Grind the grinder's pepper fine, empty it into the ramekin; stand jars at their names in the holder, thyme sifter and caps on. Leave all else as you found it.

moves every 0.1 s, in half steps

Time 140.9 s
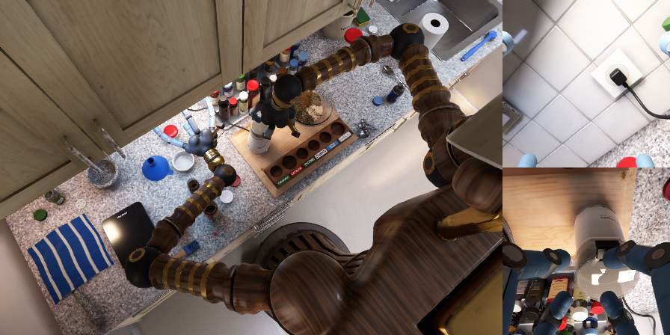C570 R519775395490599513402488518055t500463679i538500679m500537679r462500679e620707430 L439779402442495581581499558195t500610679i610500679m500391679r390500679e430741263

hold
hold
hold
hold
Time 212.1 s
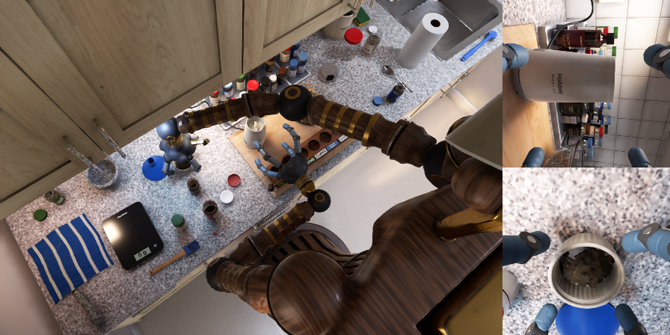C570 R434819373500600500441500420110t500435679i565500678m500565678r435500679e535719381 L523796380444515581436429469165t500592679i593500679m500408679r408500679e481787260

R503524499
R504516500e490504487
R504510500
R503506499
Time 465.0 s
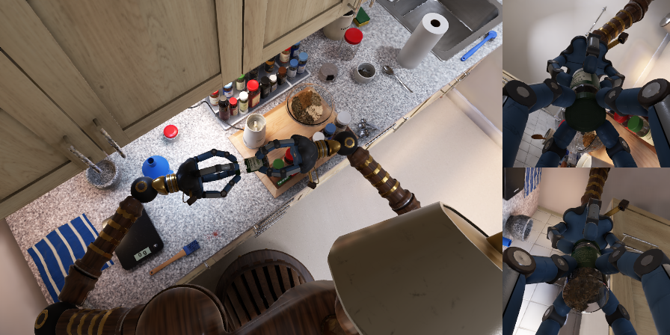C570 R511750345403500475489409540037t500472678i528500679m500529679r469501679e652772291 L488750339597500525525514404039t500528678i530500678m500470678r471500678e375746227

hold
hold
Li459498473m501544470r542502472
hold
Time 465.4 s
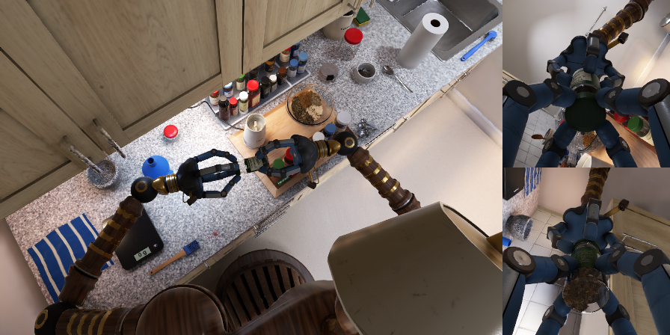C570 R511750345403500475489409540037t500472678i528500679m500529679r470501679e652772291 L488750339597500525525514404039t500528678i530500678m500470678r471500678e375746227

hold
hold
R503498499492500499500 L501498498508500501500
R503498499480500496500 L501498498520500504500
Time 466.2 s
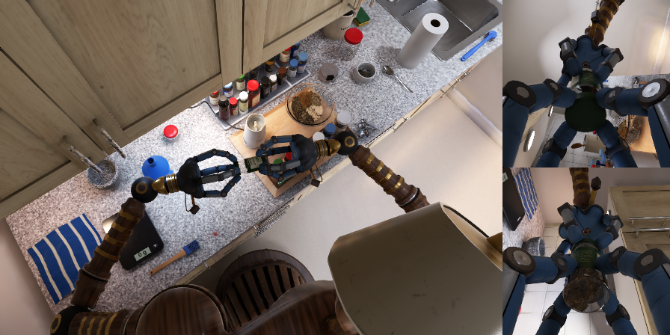C570 R511750345403500475480437575037t500472678i528499679m500529679r470501678e657766295 L488750339597500525521557421039t500528678i529499678m499470678r471500678e381754224

R501500498424500480500 L500498500576500520500
R503498499424500480500e533450536 L501498498576500520500i459499473m502544470r542501471e546550494
R503498499424500480500 L501498498576500520500
R502498496424500480500 L501498498576500520500e545542497
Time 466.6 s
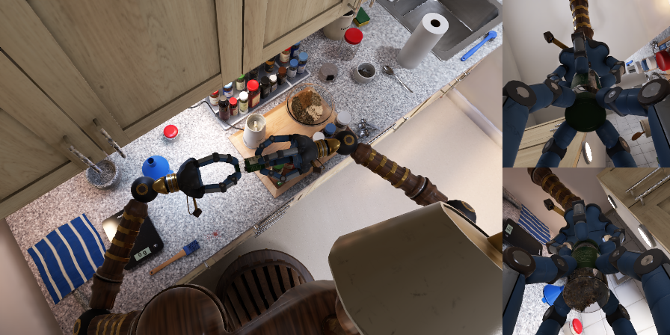C570 R511750345403500474475492596037t500472678i528499679m500529679r470501678e664755303 L488750339597500525509593466039t500528678i529499678m499470678r471500678e392766222

R501498498424500480500 L499498497576500520500
R501498498425500481500e520446539 L499498497575500519500
R501500498434500483500e513466525 L501498498566500517500
R501500498444500485500e502490510 L501498498556500515500
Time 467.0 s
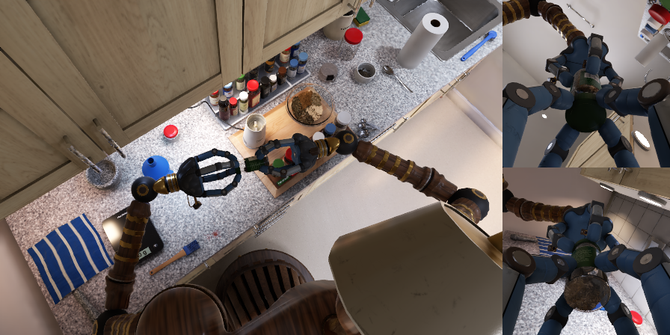C570 R511750346403500475477544587037t500472678i530497679m504529679r471504678e668745310 L488750340597500526496598517038t500528678i528495678m494470678r471505678e401774222

R502498496459500489500e496508498 L499498497541500511500t499471483i460504474m508544470r542496471
R502498496475500493500e494514493 L499498497527500507500t499471483i462508475m512544470r543493471
R501498498486500496500 Lt499471483i462509475m514543470r543491471
R501498498
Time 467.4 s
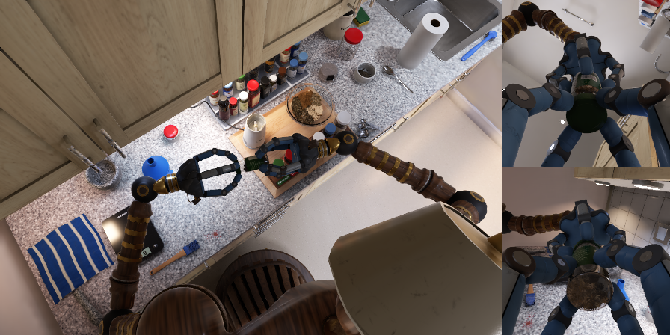C570 R511750345403500475480559578036t500473678i532493680m511529678r475507677e668747308 L488750340597500526491594532038t500529678i528495678m493471678r470505678e405777222

R501500498r538493473 L499500497504502502500t499471482i462509474m514543470r543490470
hold
Lt499471482i461510474m514543470r543490470
Lt499471482m515543470
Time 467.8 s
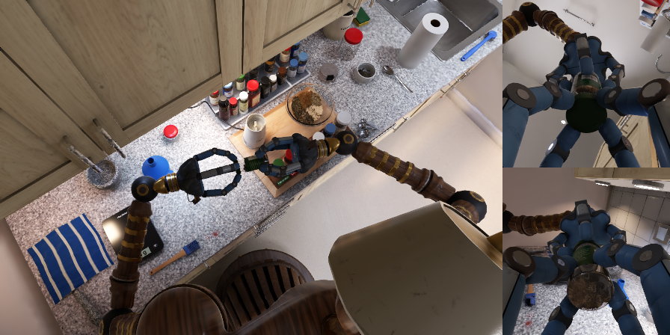C570 R511750345403500475479558579036t500473678i532492680m512528678r475507676e668747308 L488750340597500525492594532039t500529678i528497678m494471678r471504678e405777222

Lt499470482r543489470
L500498496504500502500t498470482i460510473
Lt498470482m514543470
Lt498470482i459510472r542490471
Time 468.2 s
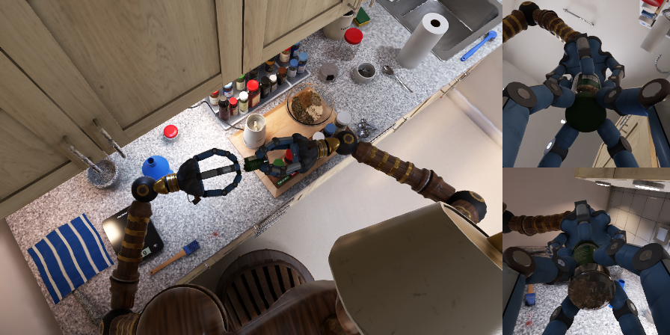C570 R511750345403500474479558579035t500473677i533491680m513528678r476508676e668747308 L488750340597500526492594532039t500529678i529498679m497471678r471502678e405777222

R501498498496500498500 Lt498470482r542490471
R501498498494500498500 L499498497506500502500t498470482i458509471
R501500498493500497500 L500498496507500503500t498470482r541490472
R501500498493500497500 L500500496510500502500t498470482
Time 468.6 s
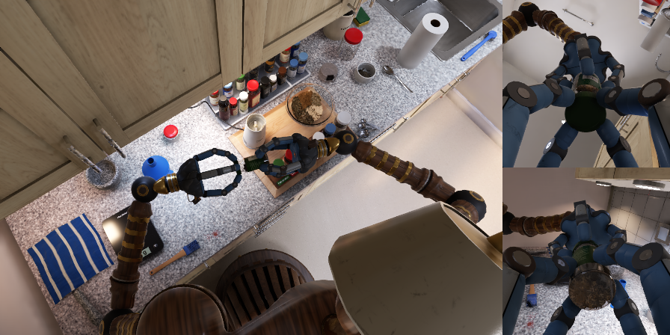C570 R511750345403500474479559578035t500473677i533490680m515528678r478509675e667747309 L488750340597500526491594533039t500529678i530499679m498471678r472502678e405777222

R501498498491502496500 L500500496510502502500t498470482i458509470m513543470
R503498499491502496500 L499498497509502504500t498470482i458510470r541489472
R502498501491502496500 L499498497509500504500t498470482
L498498495509500504500t498470482m514543470
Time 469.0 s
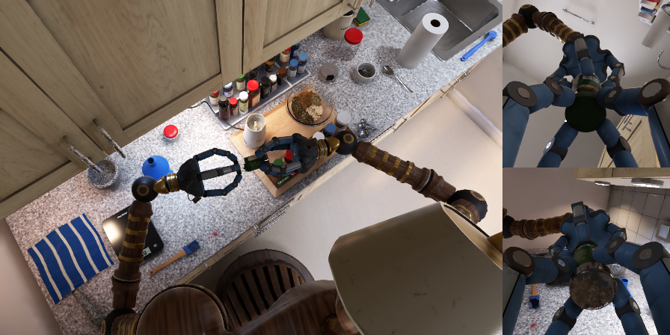C570 R511750345403500474480562576034t500474677i534489680m518528677r479511675e668747309 L488750340597499526491593537039t500529678i530499679m498471678r472502678e406778222

R501500498493500497500 L498498495t498470482
Lt498470482r541488472
Lt498470482
Lt498470482i457510470
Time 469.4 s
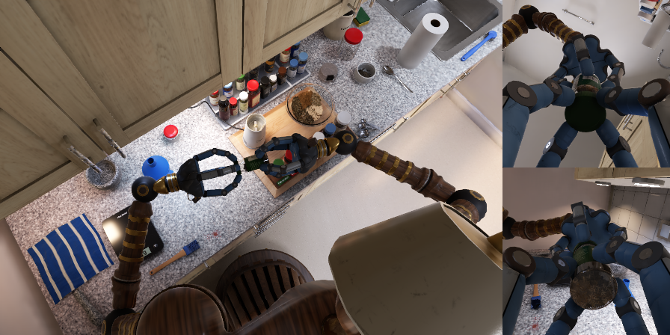C570 R511750345404499474479562575034t500474677i534489680m519528677r480511674e668747309 L488750340597499526491592537039t500529678i530499679m498471678r472501677e406778222

Lt498470482m514542471
R502498501496502498500 Lt498470482
R502500501501502498500 L500500496499500502500t498470482i457510469
R502500501504502500500t500528483i450511467r532489477 L500500496496500500500t498470482
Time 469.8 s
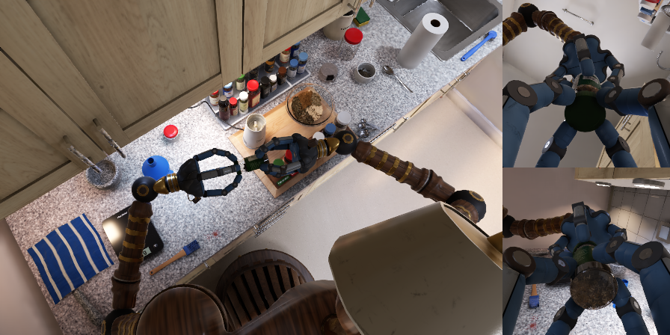C570 R511750345404499474479560577034t500474677i534489680m519528677r480511674e667747309 L488750340597499526491594534039t500529678i531501679m501471678r473500677e406778222

R502500501508502501500 L498498495494502499500t498470482i456509469r540489473
R502500501509502499500 L498498495492502499500t498470482r539491474
R501500503509502499500 L498498495492502499500t498470482i455506468m509542471e486488503
R501500503506502501500 L500498496494500499500t498470482i455503469m506542472r537495475
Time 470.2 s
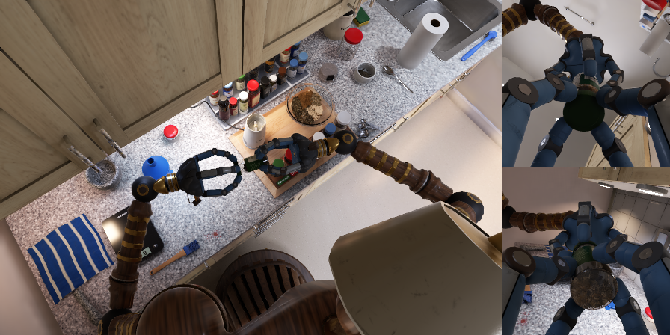C570 R511750345404500473477553582034t500474677i534489680m519528677r480511674e666749308 L488750340597499526494596527038t500529678i532505679m506471678r474496677e404776222

Lt498470482m503542472
Rt500526484i451509468m484457472r531492478 L499498493t499470482i454500469m501542472r535498477
Rt500514491i465508480m484470482r517492488 L499498493504502502500t499470482i454499468m500542472r535499477
Rt500495499i491508494m485496496r493492500
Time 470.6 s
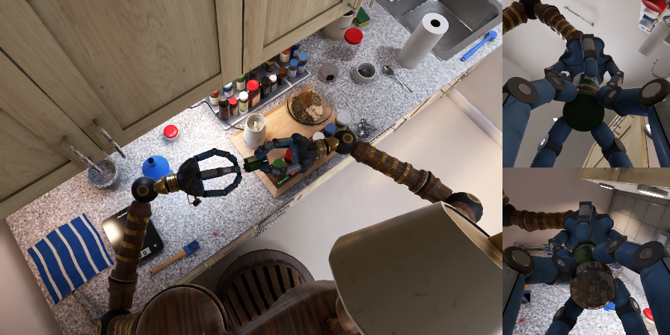C570 R511750345404500473477552582035t500472677i534489680m517528677r479510674e666750308 L488750340597500526494597525039t500529678i532505680m506471678r475496677e404775222

Rt500484502i508508498m485514501r478492504 Lt499470482i454498468m500542472r535500477
Rt500484502i510509499m486518501r477492504
Rt500487502i514509501m491518502r481492504 Lt499471482i454496468m497542472r535502477
R502498496t500496500i506504501m495508501r493497501 Li453494468m494542472r533505479
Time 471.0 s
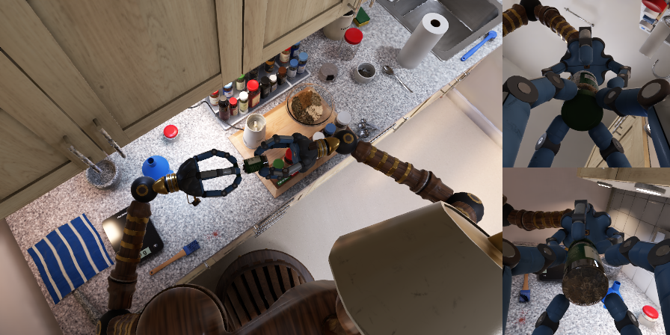C570 R511750346403500474478553582070t500455679i544500678m501545678r455500679e667749307 L488750339597500526493596526038t500528678i533506680m510470678r476494676e403775221

Rm498501501r500499501 Li452493467m492542472r532506479
Rt500502500r502501500
Ri499500500 Li453493467m493542472r533507478
hold
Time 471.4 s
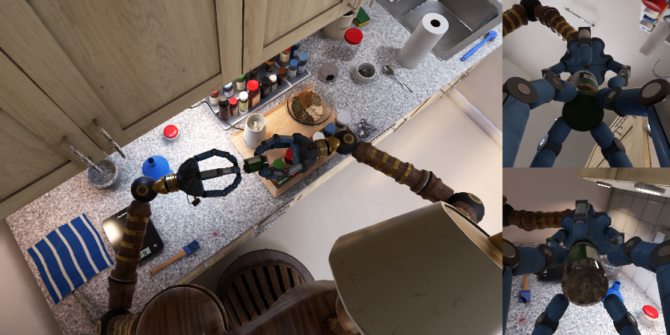C570 R511750346403500474478553582068t500456679i544500679m500544679r456500679e667749307 L488750340597500525493596526038t500528678i532504679m507470678r475496677e403775222

Li453492467m493543472r534507478
hold
Li453493467r536506476
Li455495468m499543471r538505474
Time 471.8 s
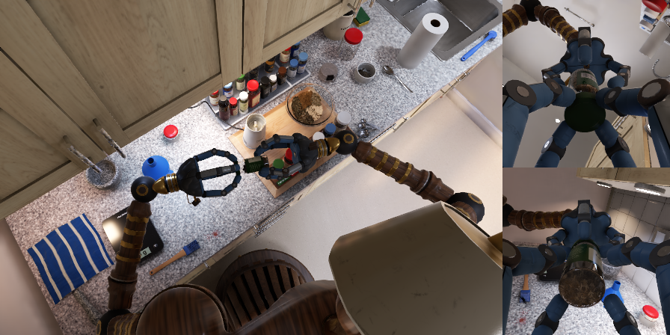C570 R511750346403500474478553582068t500456679i544500679m500544679r456500679e667749307 L488750340597500525493596526039t500528678i529499678m500470678r471500679e403775222

R499498497 Li456497469r540503473
R497498497
hold
hold
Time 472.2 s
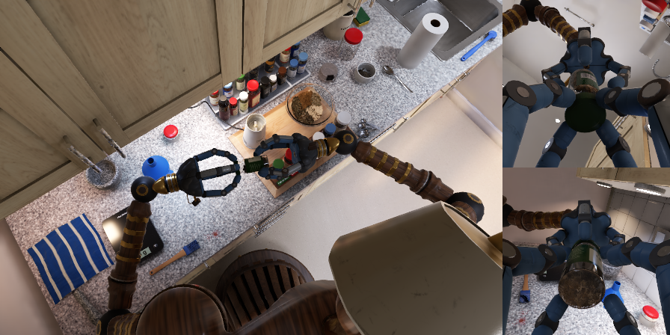C570 R511750346403500474478553582068t500456679i544500679m500544679r456500679e667749308 L488750340597500525493596526039t500528678i529499678m499470678r471500679e403775222

hold
hold
Lt500472483i457498470m504543471r541501472
hold
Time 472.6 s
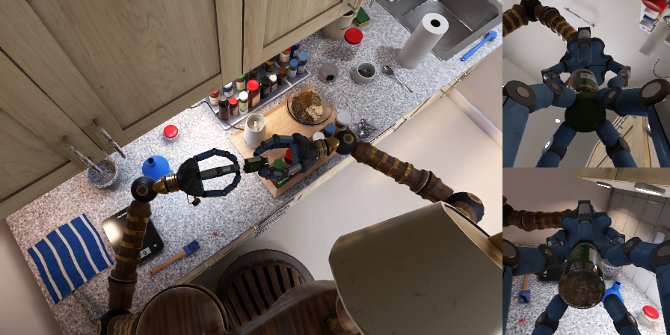C570 R511750346403500474478553582068t500456679i544500679m500544679r456500679e667749308 L488750340597500525493596526039t500528678i529499678m499470678r471500679e403775222

hold
hold
hold
R505498498 L497498497
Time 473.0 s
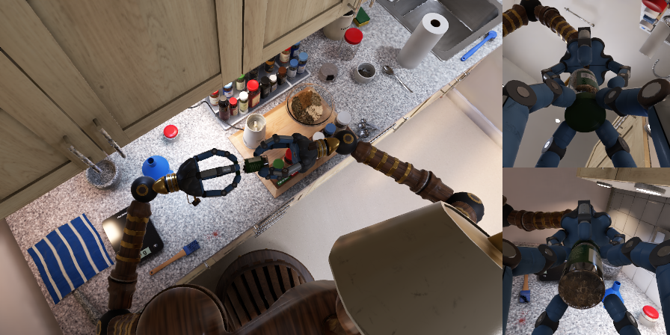C570 R511750346403500474478553582068t500456679i544500679m500544679r456500679e667749308 L488750339597500525493596526039t500528678i529500678m500470678r471500679e403775222

R511498500 L493500495
R518498503 L488504493503502503500
R524500504 L486510487507504505500
R533500505 L491526481516506513500
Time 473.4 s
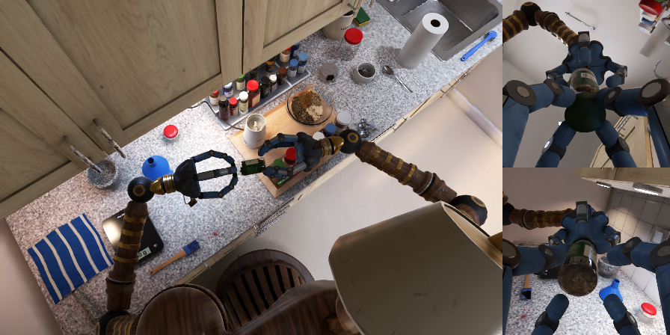C570 R515750347403500474478553582068t500456679i544500679m500544679r456500679e668749305 L485752338597502524491595530039t500528678i529500678m500470678r471500679e403775221

R536498507 L499542471525510524500
R538498508e514492487 L514558467534516532500e483490504
R538500508t500497500i502500500m500502500r498500500e514492487 L527568468540520539500
R542500509502500501500t500494500i506500500m500506500r494500500e512494481 L533568473543520542500
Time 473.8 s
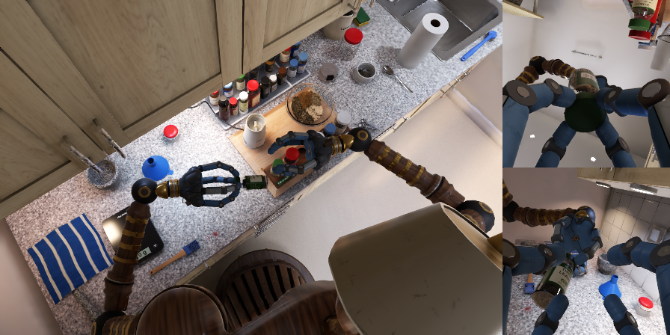C570 R524750349403500475478553582071t500455679i545500679m500545679r455500679e672747301 L489766331597521515474579556039t500528678i529500678m500470678r471500679e401773221

R545498511506500502500e511496479 L540560478545518543500
R550498510508500501500 L548550485547518544500
R554498510510500502500 L555542493547516544500
R555496513510500502500 L561532504545514543500
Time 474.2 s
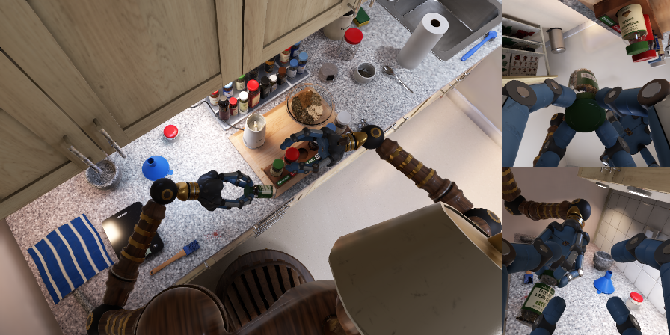C570 R535750352403500475478547585080t500450679i550500679m500550679r450500679e675746294 L500778329587546515463544582039t500528678i529500678m500470678r471500679e397771225

R555496513510498502500 L567522511541514541500i457497470r542502471
R552498511510498502500e509496484 L570512519536512537500e514510580
R549498512509500504500e508496486 L570506523533510536500e532520588
R544498510507500503500 L568498525525508533500e534514595
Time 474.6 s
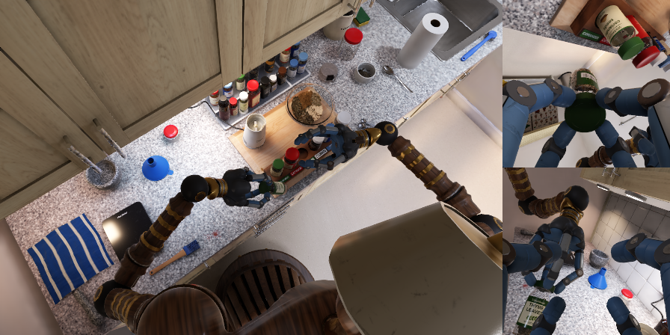C570 R547749355403500475477541588080t500450679i550500679m500550679r450500679e677746289 L514782335573565522464510593039t500528678i529500678m500470678r471500679e399773242

R538498508508500501500 L562494524519506528500e531504600
R533498505508500501500 L557492524514506523500e531498600
R533496505506498502500 L553490523510506522500e533494601
R530496506506498502500 L549488523509506519500
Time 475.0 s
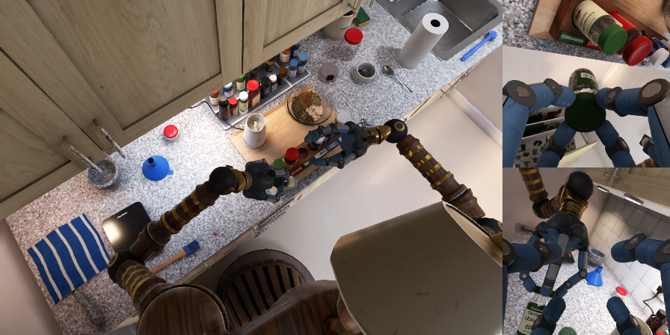C570 R555749357403500474476536590080t500450679i550500679m500550679r450500679e678745287 L527780340562575524469495595039t500528678i529500678m500470678r471500679e406772264

R528498505506500501500 L549488523506504518500
R529498504506500501500 L547488522504504517500i457496471m502543471
R531496504506500501500 L546486524501506518500
R530496506507500503500 L545484526499508517500e531442615
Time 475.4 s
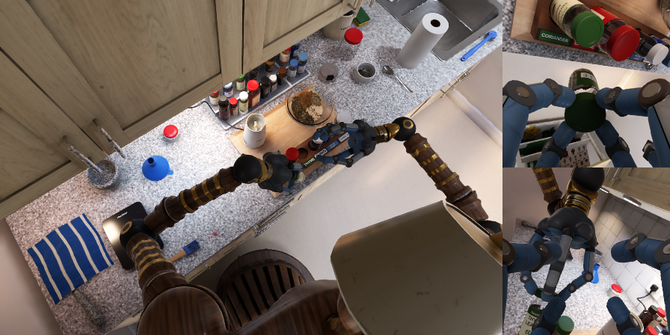C570 R562749359403500475476531592080t500450679i550500679m500550679r450500679e678745285 L537778346552582523475489596039t500528678i529499678m500470678r471500679e414766287

R532498507507500503500 L547484529497508518500e535434613
R534498508506500501500 L547484533497510518500
R537496505506500501500 L548480536493514521500
R541498506508500501500e504494500 L550478541490516524500
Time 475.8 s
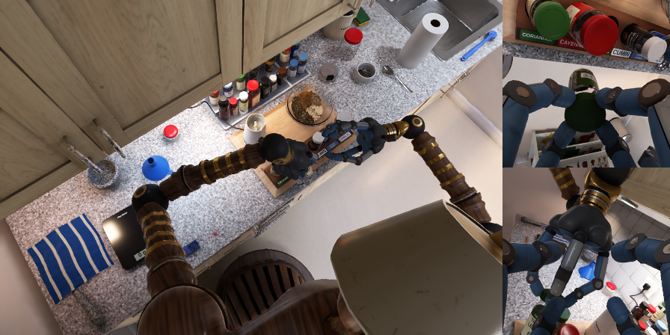C570 R570749361403500475476526593080t500450679i550500679m500550679r450500679e679745283 L547775354540591514485491599039t500528678i529499678m500470678r471500679e425751311

R544498508510500502500e506492502 L552474552488518528500
R550496510510500502500 L551470565487522529500
R554496512510500502500 L541466576490524533500
R554496512510498502500 L529466580494524534500
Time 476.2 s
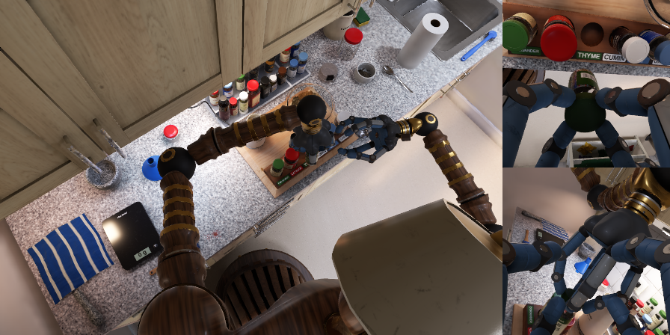C570 R581749364403500475475518595080t500450679i550500679m500550679r450500679e680744282 L557769369518598500504499600039t500528678i529499678m500470678r471500679e446729332

R554496512511498505500e501494509 L519478569499522532500
R552496511512500503500 L510494554502516525500
R553496509512500503500 L501518533504510517500
R553494509510500502500 L496540516505504509500
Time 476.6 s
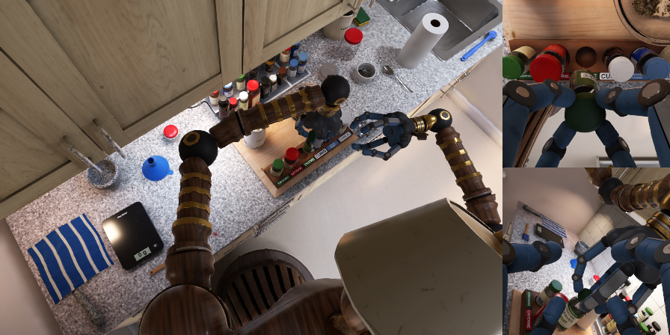C570 R593748367403500475475510596080t500450679i550500679m500550679r450500679e680743282 L559769380501600499514501599039t500528678i529499678m500470678r471500679e463715340

R547496511510500502500e503492514 L496548505
R544496510508500501500e504490517 L496546498t500472484i458496471r543502470
R533498505506498502500e502492516 L497538497500500500500
R521498502504500502500e499496513 L499524497
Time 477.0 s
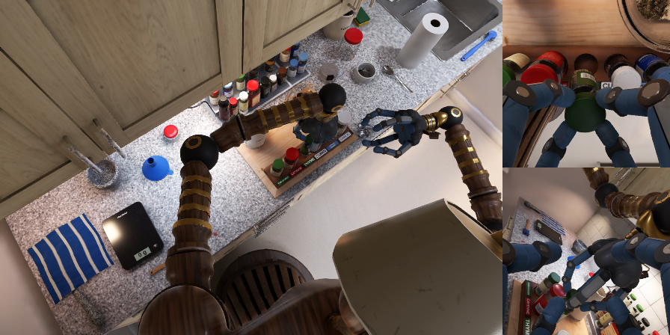C570 R603748370403500474474504597080t500450679i550500679m500550679r450500679e681741283 L559780381500600499515501599039t500528678i529499678m500470678r471500679e464720338

R511498500 L499510497
R503498499503500499500
R497498497
hold
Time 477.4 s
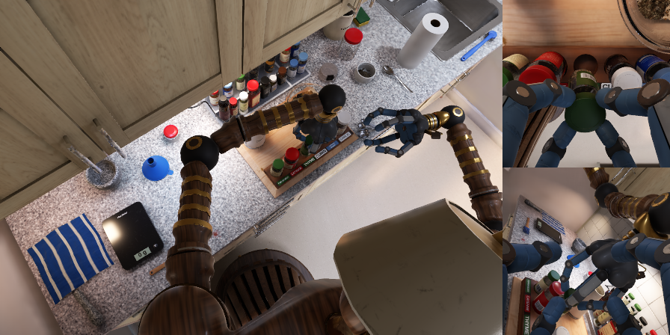C570 R604748370403500475475503597080t500450679i550500679m500550679r450500679e681741284 L559781381500600500515500599039t500528678i529499678m500470678r471500679e464721338

hold
hold
hold
R497496497 L497496497
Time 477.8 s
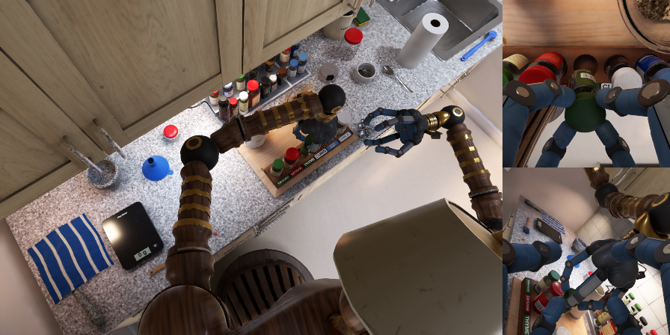C570 R604748370403500475475503597080t500450679i550500679m500550679r450500679e681741283 L559781381500600500515500599039t500528678i529499678m500470678r471500679e464721338

L495496496
hold
hold
hold
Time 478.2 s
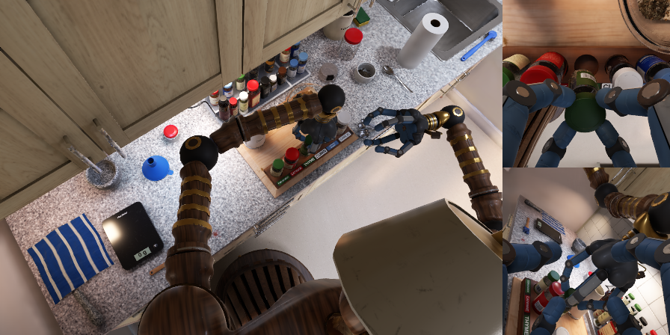C570 R604748370403500475475503597080t500450679i550500679m500550679r450500679e681741283 L558780380500600500515500599039t500528678i529499678m500470678r471500679e463721338

hold
hold
hold
hold
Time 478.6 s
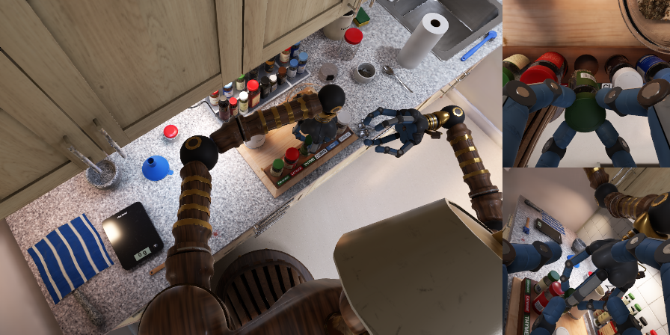C570 R604748370403500475475503597080t500450679i550500679m500550679r450500679e681741283 L558780380500600500515500599039t500528678i529499678m500470678r471500679e463721338

hold
hold
hold
Li458497472m502544470r543502469
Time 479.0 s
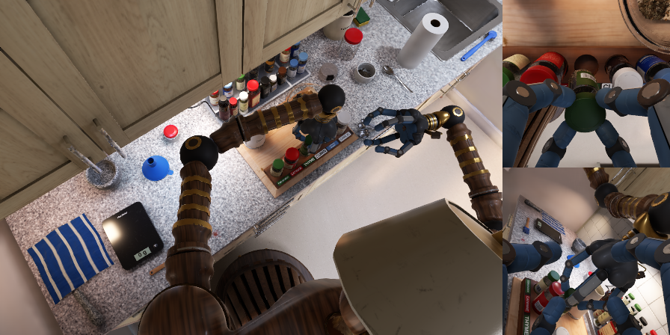C570 R604748370403500475475503597080t500450679i550500679m500550679r450500679e681741283 L558780380500600500515500599039t500528678i529499678m500470678r471500679e463721338

hold
hold
hold
hold
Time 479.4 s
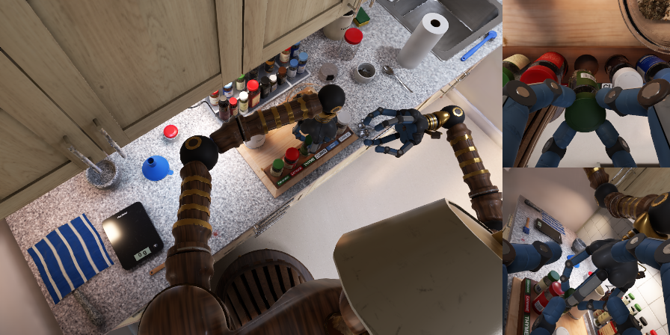C570 R604748370403500475475503597080t500450679i550500679m500550679r450500679e681741283 L558780380500600500515500599039t500528678i529500678m500470678r471500679e463721338

hold
hold
hold
hold
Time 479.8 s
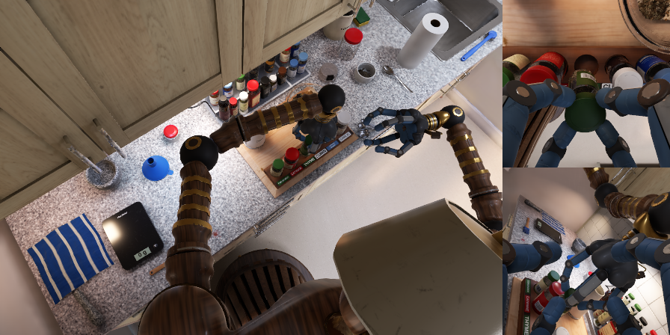C570 R604748370403500475475503597080t500450679i550500679m500550679r450500679e681741283 L558780380500600500515500599039t500528678i529500678m500470678r471500679e463721338

hold
hold
hold
hold
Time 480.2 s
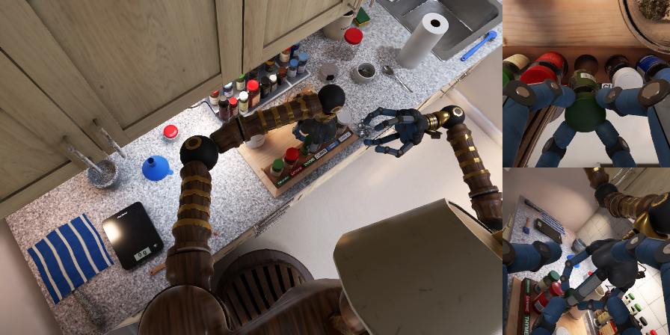C570 R604748370403500475475503597080t500450679i550500679m500550679r450500679e681741283 L558780380500600500515500599039t500528678i529500678m500470678r471500679e463721338

hold
hold
Lt500472484r544501468
hold
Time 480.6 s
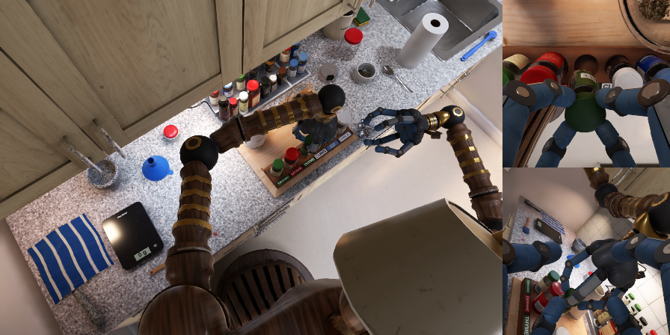C570 R604748370403500475475503597080t500450679i550500679m500550679r450500679e681741283 L558780380500600500515500599039t500528678i529500678m500470678r471500679e463721338

hold
hold
hold
hold
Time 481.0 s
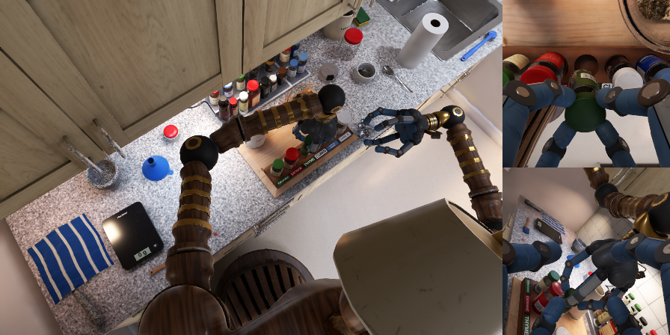C570 R604748370403500475475503597080t500450679i550500679m500550679r450500679e681741283 L558780380500600500515500599039t500528678i529500678m500470678r471500679e463721338

hold
hold
hold
Li459496473
